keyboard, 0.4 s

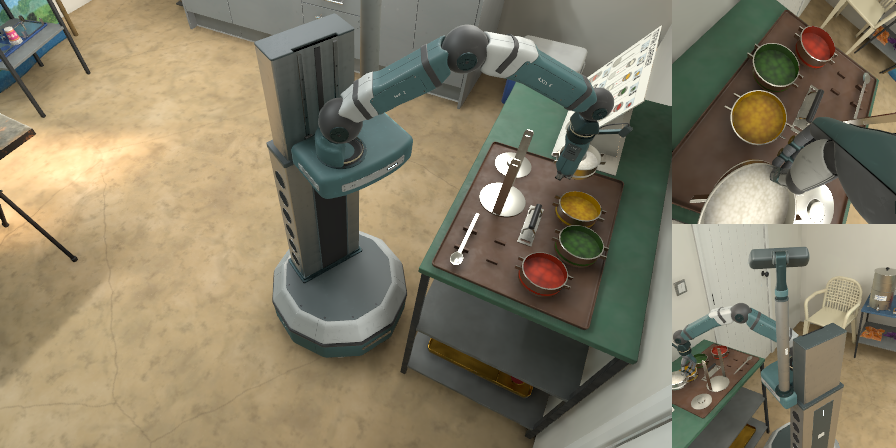R 620 930 888, 41 80 44, -54 60 -59, 1, tips 15 39 124, 21 55 125, 5 56 125. Base. Camera 1841, -3 79 61, 100 4 0

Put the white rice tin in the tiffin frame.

> a2 r27 s12 q16 x1
